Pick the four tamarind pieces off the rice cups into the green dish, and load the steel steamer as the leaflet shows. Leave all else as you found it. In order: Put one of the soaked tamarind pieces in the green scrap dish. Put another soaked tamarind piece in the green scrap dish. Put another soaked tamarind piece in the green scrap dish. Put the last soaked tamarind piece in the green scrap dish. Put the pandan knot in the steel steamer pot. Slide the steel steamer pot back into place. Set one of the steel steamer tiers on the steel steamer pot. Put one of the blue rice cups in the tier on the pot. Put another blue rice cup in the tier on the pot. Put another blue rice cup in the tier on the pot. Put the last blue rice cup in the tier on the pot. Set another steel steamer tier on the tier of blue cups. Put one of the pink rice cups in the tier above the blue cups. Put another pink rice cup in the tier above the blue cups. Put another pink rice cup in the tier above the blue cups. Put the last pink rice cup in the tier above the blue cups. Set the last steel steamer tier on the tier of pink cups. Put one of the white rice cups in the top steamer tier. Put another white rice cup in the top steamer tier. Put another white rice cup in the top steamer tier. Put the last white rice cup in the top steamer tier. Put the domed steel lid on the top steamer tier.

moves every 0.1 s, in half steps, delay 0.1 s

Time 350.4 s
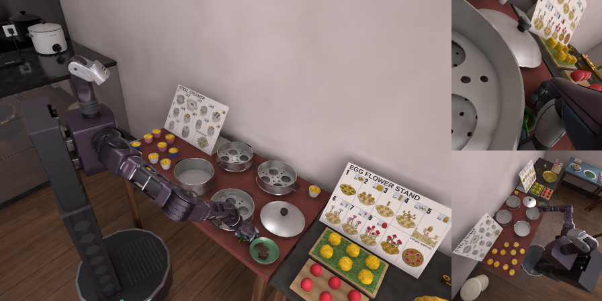C538 R535759433500600500600500492030t513510591i513568591m505537562r491534555l482533550e472671401

hold
Rt500504500i500495500
Rt500505500
hold
Rt501503500i501495501
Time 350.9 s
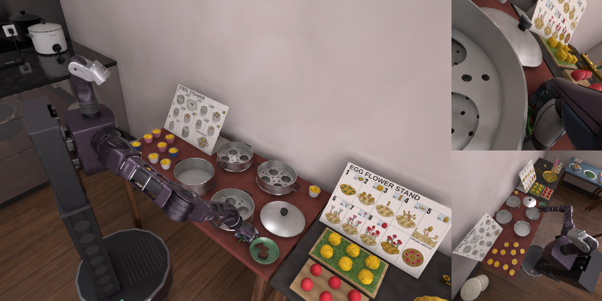C538 R535759433500600500600500492025t513513591i513565591m505537562r491534555l482533550e472672401

Rt501502500
Rt501502500i501495500
Rt500502500i500495500
Rt500503500i500495500
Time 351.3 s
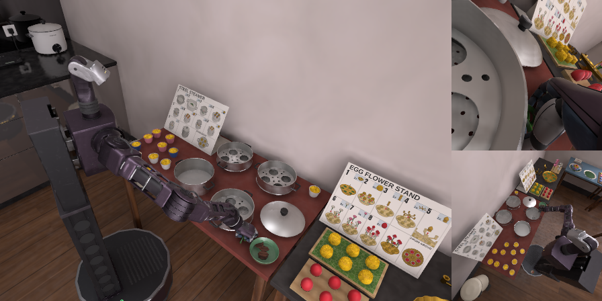C538 R535759433500600500600500492020t514516591i514560592m505537562r491534555l482533550e472672401

Rt500504500i500495500
Rt500501499i500498499
Rt500503499i501496498m500500499r500500499l500500499
Rt500506498i501494497m500500497r500500497l500500498
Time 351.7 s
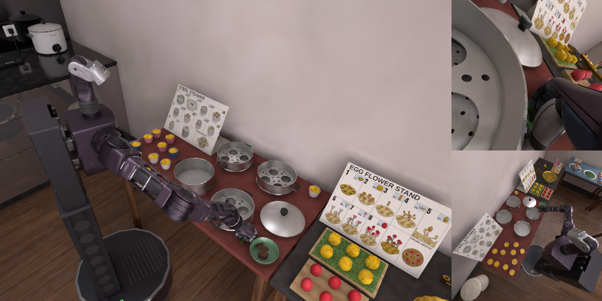C538 R535759433500600500600500492016t514518591i514556592m505537562r491534555l482533550e472672401

R500496500i501494497
R500478500t501507498i501492497m500500497l501500498
R498452502m500500497r500500498l501500498
R495426503500496500500r500500498
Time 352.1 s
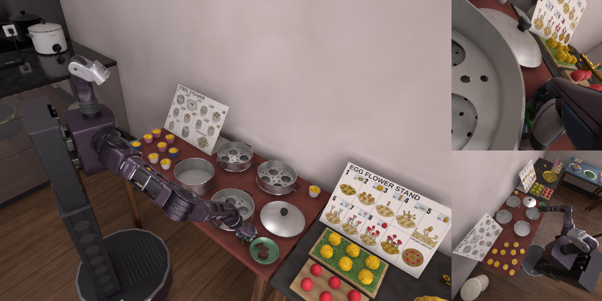C538 R535758433500600500600500492015t513519591i514556592m505537559r491534553l482533548e472671401

R493410509500488500500m500500497r500500498l500500498
R480408525500478500500
R464416547500472500500m500500498r500500498l500500498
R449432567500468500500m500500498r500501498
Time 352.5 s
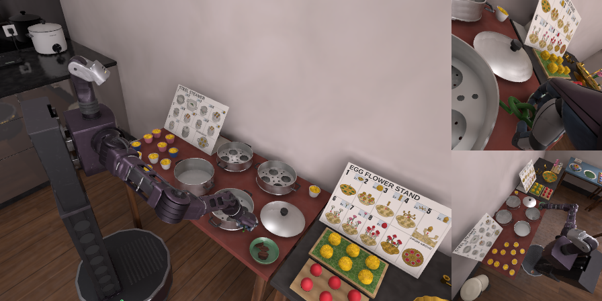C538 R533741435501600500600499500014t514520591i514556592m505537555r492533551l482533545e467664394

R442452578500466502500
R438468586500466502500t500506497m500501499r500501498l500501499
R436480587500466502500
R434488589500468502500e518500517
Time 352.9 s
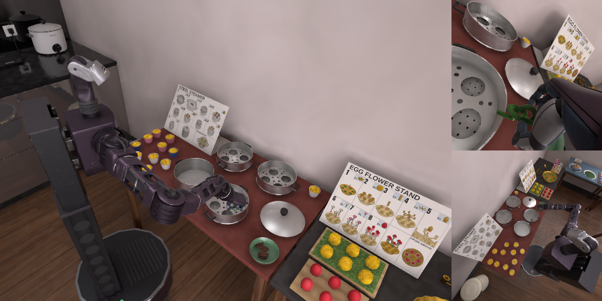C538 R522729451501600499597499524014t514520591i514556592m505537553r492534548l482533544e465661391

R431492591500466500500e523500524
R434494589502466500500r500501499l500501499
R434498587502468502500
R434500589500468502500
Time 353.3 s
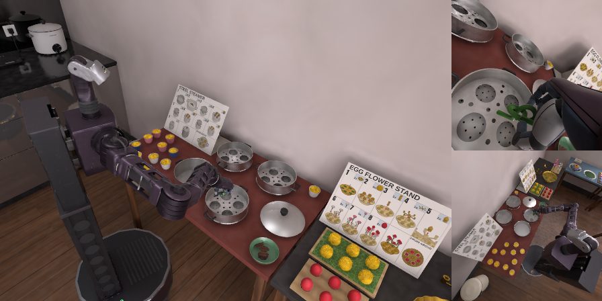C538 R508727469501600500588499547015t514520591i514556592m505538553r492535547l482534543e470662396

R434502589500466500500
R433504591500466500500
R433504591500466500500e537512564
R434504589500468502500e535510572
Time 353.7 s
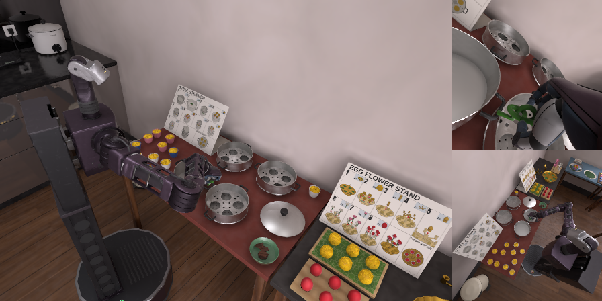C538 R495728485501600500576500565015t514520591i514556592m505538553r492536547l482535542e477665407

R430506590500468502500e533514578
R432512591500468502500e528518579
R437514583502470502500e521518576
R450520565502474502500
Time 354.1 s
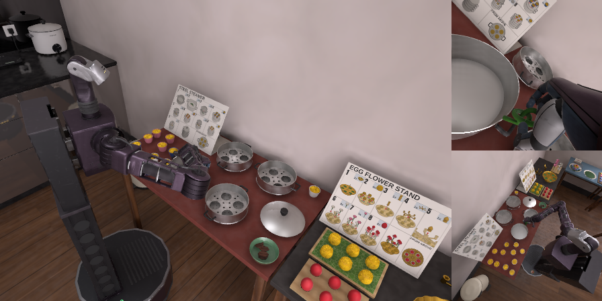C538 R480727506501600499557500582015t512519591i514556592m505538553r492536545l482535542e484667423

R462526547500480502500
R478524527
R490518511500496502500
hold
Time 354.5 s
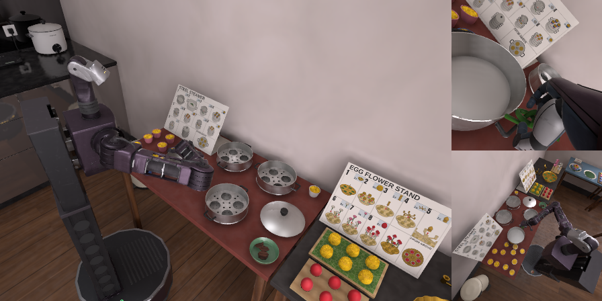C538 R472730516501600499544500590016t513519591i514557592m505538553r492536546l482535542e486670434

Rt501506498i501493497
Rt501504500i501497500r499501500
Rt501500502i500499503m500499510r500498509l501498508
Rt500501502i500499503
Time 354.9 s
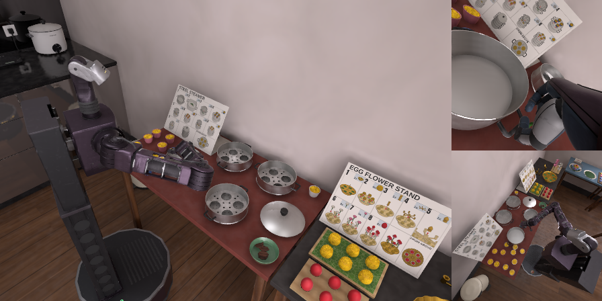C538 R472731516500600499544500590003t515527588i516547589m505538553r492536546l482535542e486671434

R498500502t500502501i500498502
Rt499504500i500496500m500500502
Rt500505500i500495500
Rt500505500i500497500
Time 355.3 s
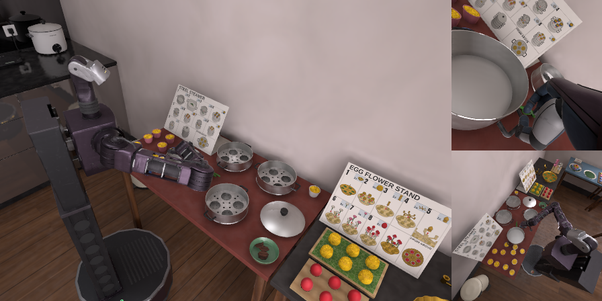C538 R472731516500600499544500590000t515529590i516545592m505537562r492534555l482533550e486671434

Rt500504500
Rt500501500i500501500
R502496502500504500500t499488500i498515500
R510494503500512500500t498479500i497522499
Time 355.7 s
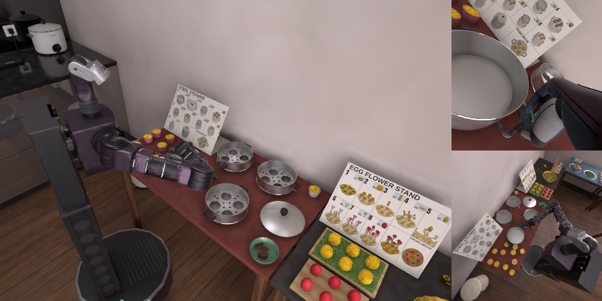C538 R472731516500600499544500590000t515533591i516544592m505537562r492534555l482533550e486671434

R517494509500520500500t498481501i497521499
R524496512500528500500t498487501i498513499
R532498515500532498500t499494500i499506500
R534498515500534498500t501497499
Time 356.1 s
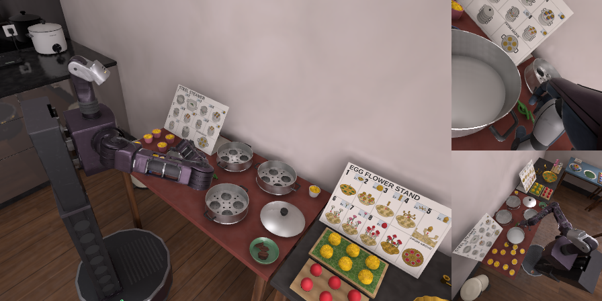C538 R476730517500600500556501583027t512513592i513567591m505537562r492534555l482533550e486671436

R534498515500536500500t500499499
R534500515500536500500t500500499
R536500516500536498500e503496533
R536500516500534498500e504484537
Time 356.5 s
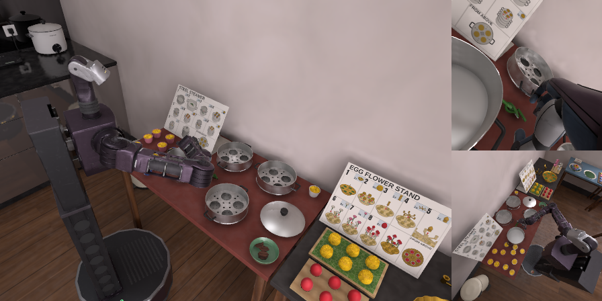C538 R483730521500600500575501566030t512510591i513569592m505537562r492534555l482533550e486673441

R534500515500534498500e504480539
R534500515498536500500e504478541
R534502515498536500500e502480543
R532504515500534498500e500482540
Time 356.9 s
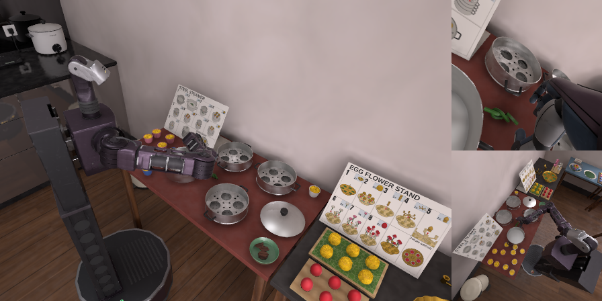C538 R491731524500600499589500545030t512510591i513569592m505537562r492534555l482533550e487670449

R526506512500528498500e499484536
R517510509500522500500e499482532
R509508505500516498500e498488524
Re498496510
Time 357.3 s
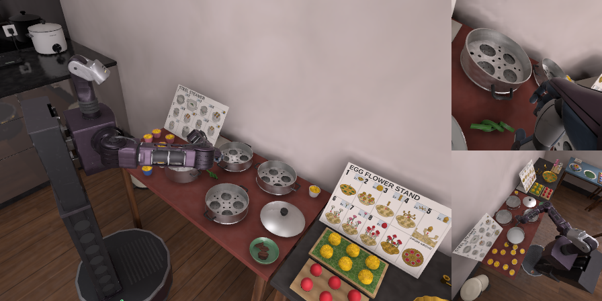C538 R497733526500600499597500525030t512510591i513569592m505537562r492534555l482533550e487666457

hold
hold
hold
hold
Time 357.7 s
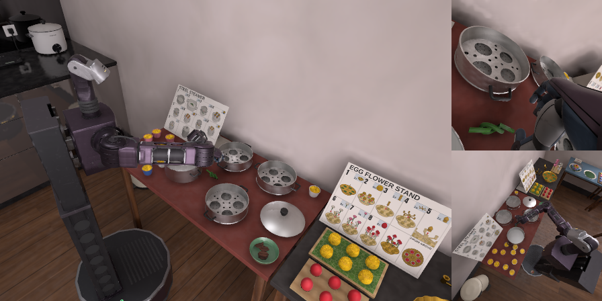C538 R498733527501600500598500522030t512510591i513569592m505537562r492534555l482533550e486665459

hold
R496498501
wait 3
Rt501499501i500501502m500500501
Rt502496507i501506508m499501511
Rt502489512i504513512m499511529
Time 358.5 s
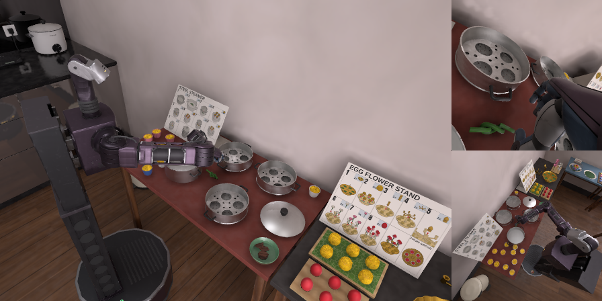C538 R498733527501600500598500522031t513510591i513570593m505536563r492534555l482533550e486665459

Rt500484511i504517509m499536539
Rt499484506i505512505m501546530
Ri504505501m501541513
Ri503502501m501523502
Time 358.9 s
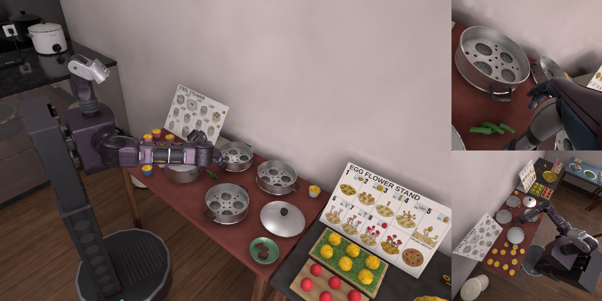C538 R498733527501600500598500522077t513492604i518588604m505574605r492534555l482533550e486665459

Rt499499500
hold
Rt500502501i500499501m500499500
Rt500513501i500488501m500488500
Rt500513501
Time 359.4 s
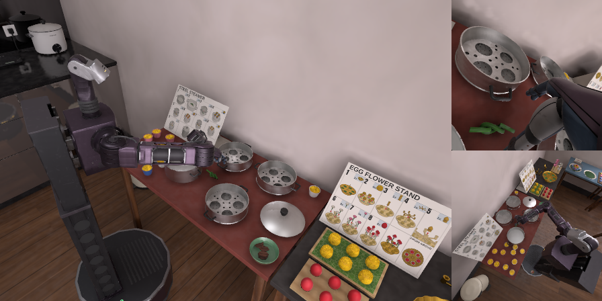C538 R498733527501600500598500522081t513490603i520588605m505589605r492534555l482533550e486665459

Rt500512500i500488500m500489500
Rt500510500i500490500m500488500
Rt500512500i500489500m500488500
Rt500506500i500495500m500490500
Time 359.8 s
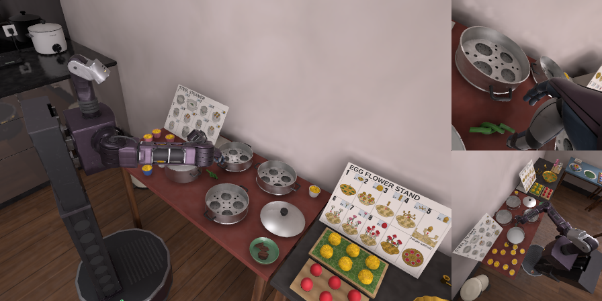C538 R498733527501600500598500522059t513504605i520574606m505576605r492534555l482533550e486665459

Rt500504500i500496500
Rt500502500m500499500
Rt500507499i500496499m500497499r500500498l500500498
Rt500501500i500498500m500498500r499500500l500500499
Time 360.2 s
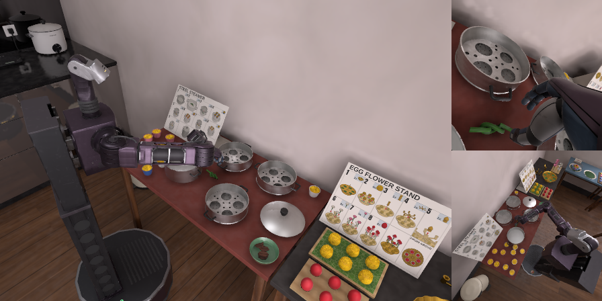C538 R498733527501600500598500522039t513513605i520565606m505565606r492534555l482533550e486665459

R491508505500490500500t500505499i500496499m500496499r500500499e502494502
R480522511500476500500t500498500i500501500m500501500r500500501l500500501e501490506
R478538511500472500500i500501500e499502506
R487550504500480500500e496522501
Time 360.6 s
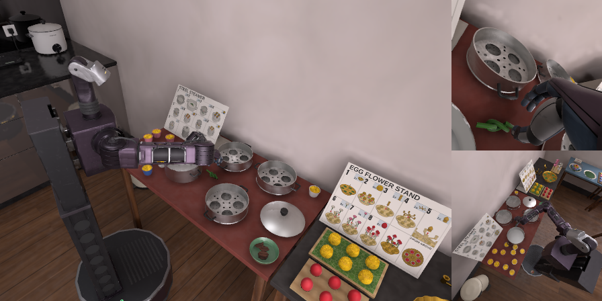C538 R495736528501600500595500532034t513516604i520563605m505562605r492534555l482533550e486665459

R496562499e493538503
R498564500500496500500e491548503
R498556500
R498544500500500500500
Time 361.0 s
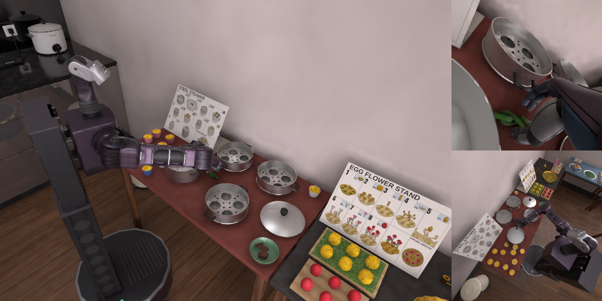C538 R495749528500600499592500539037t513515604i520564605m505564605r492534555l482533550e485671460

R498530500
R498520500
R498510500
hold
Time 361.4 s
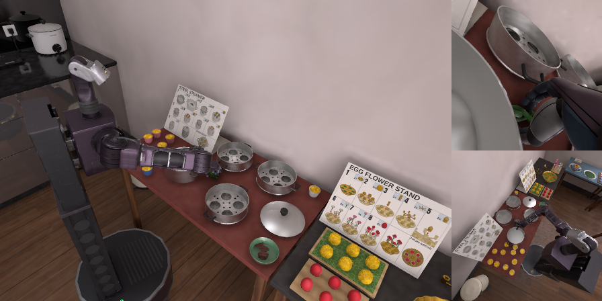C538 R495755528500600499592500539037t513515604i520564605m505564605r492534555l482533550e484677461

hold
Rt500501500i500499500m500499500
Rt500505500i500495500m500495500
hold
Rt500504500i500495500m500495500
Rt500504500i500495500m500495500
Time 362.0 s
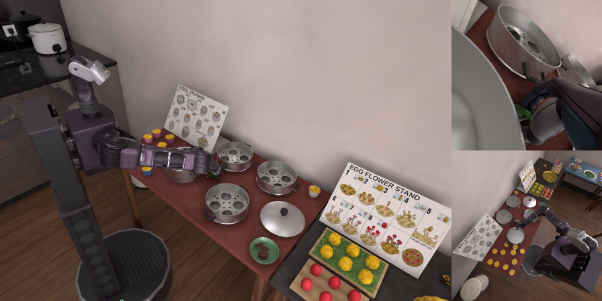C538 R495755528500600499592500539030t513518604i520560605m505560605r492534555l482533550e484677461

Ri500495500m500495500
Rt500503500i500495500m500495500
Rt500504500i500495500m500495500
Ri500495500m500495500
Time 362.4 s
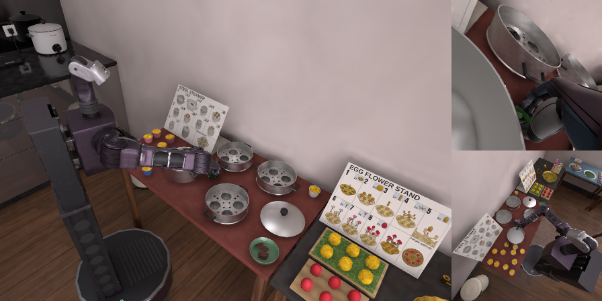C538 R495755528500600499592500539020t513522604i520554605m505554605r492534555l482533550e484677461

Rt500504500i500495500m500495500
Rt499500500i500498500m500499500
Rt500507499i500498499m500498499
Rt501513496i499496498m500496497r500500498l500500498
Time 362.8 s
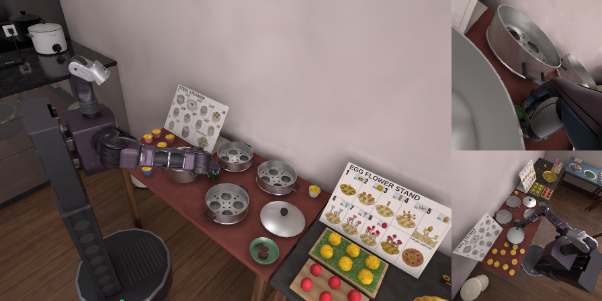C538 R495755528500600499592500539016t513522605i520550606m505551606r492534555l482533550e484677461

Rt502517495i499494498m500493497
Rt501515495i499493498r500500497l501500498
R498492502i499491498m499492497l501500498
R498482502i499491497r500500498
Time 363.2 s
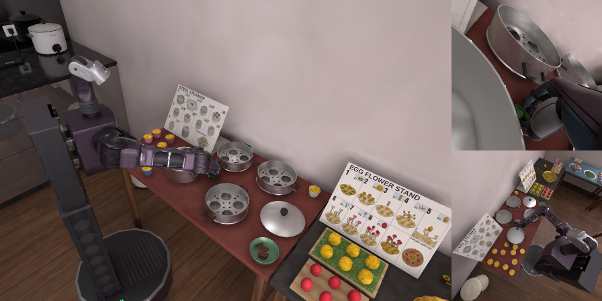C538 R495755528500600499592500539014t513525604i520551606m506551605r492534553l482533548e484677461

R498460502r500500498l500500498
R498434502500496500500e512456488
R498410502500492500500t502516496i498493498r500500498l500500498e515438482
R498398500500490500500e514434478
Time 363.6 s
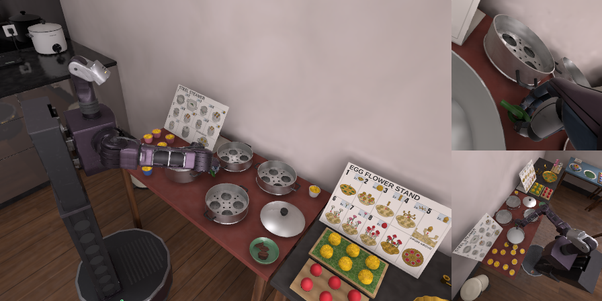C538 R495747528500600500592500540013t513524604i520550605m505550605r492533551l482533546e485672460

R490398502500488500500t502516495i498493497r500500498l500501498e509438481
R479402507500486500500e506436487
R455424515500488500500e503450505
R428450523498488500500t501515495i499492497r500501499l500501499
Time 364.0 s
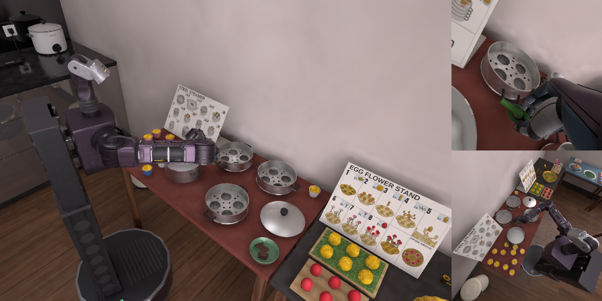C538 R493726529500600500588500547013t513525604i519550605m505550605r492533549l482534544e487658456

R406476530498488500500e486440563
R396498533500490502500e477436583
R396514531500494500500e467456594
R400530529r499501499e458476601
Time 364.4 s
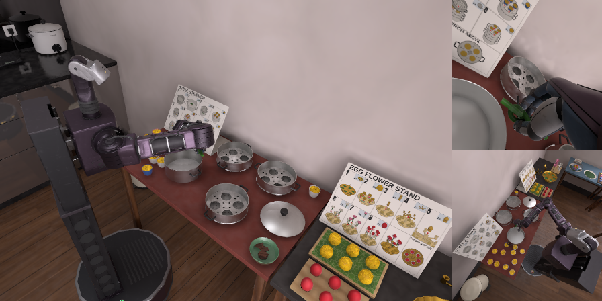C538 R475720534501600500584500554013t513525604i520550605m505550605r492534548l482535543e485648467

R417538524e458492591
R434538518
R460528512
R481512505
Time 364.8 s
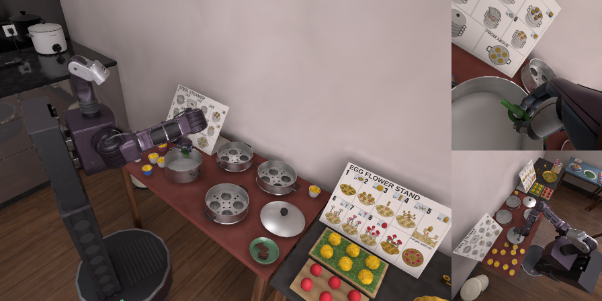C538 R458727539501600500583499555013t513525604i520550605m505550605r491535547l482535543e477646485

hold
hold
R498500500
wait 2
R500502498
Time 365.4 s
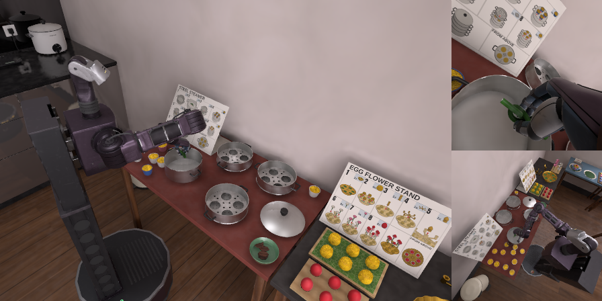C538 R456729540500600500583500555013t513525604i520550605m505550605r491535547l482535543e476648487

hold
R498500500
hold
hold
R498526500
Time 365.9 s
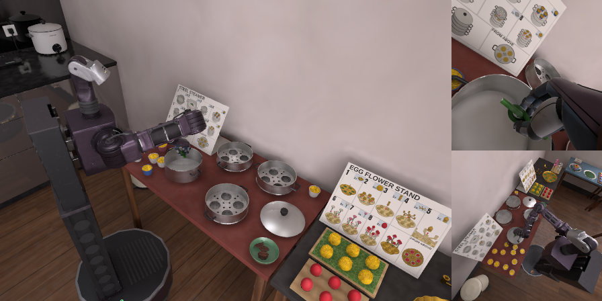C538 R456730539500600500583500555013t513525604i520550605m505550605r491535547l482535543e476648486

R496554499
R498576500e496556516
R498582500
R496574499
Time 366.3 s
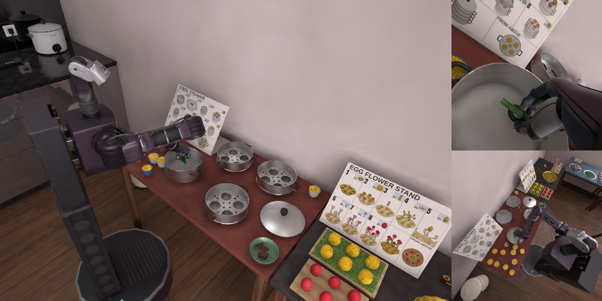C538 R456742539500600499583500555013t513525604i520550605m505550605r491535547l482535543e475656488

R498560500
R498542500
R498528500
R498514500
